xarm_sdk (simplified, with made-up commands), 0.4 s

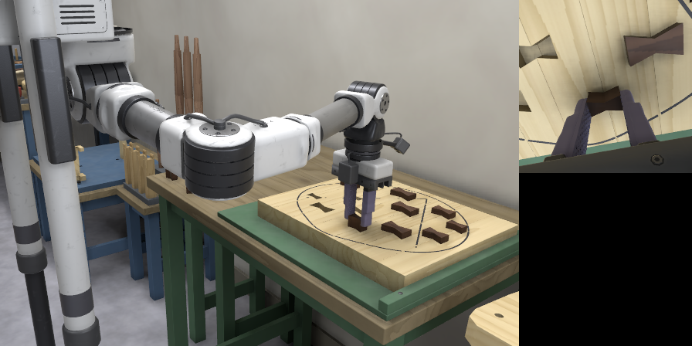R 621 -285 78, 0 1 -100, -1 -100 -1, 33. Base. Camera -82 -927 485, 56 76 -33, 81 -59 0
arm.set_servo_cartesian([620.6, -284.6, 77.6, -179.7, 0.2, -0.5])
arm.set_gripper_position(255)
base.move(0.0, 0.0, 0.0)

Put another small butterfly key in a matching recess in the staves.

arm.set_servo_cartesian([620.4, -284.4, 66.0, -179.7, 0.1, -0.5])
arm.set_gripper_position(332)
base.move(0.2, 0.1, 0.0)
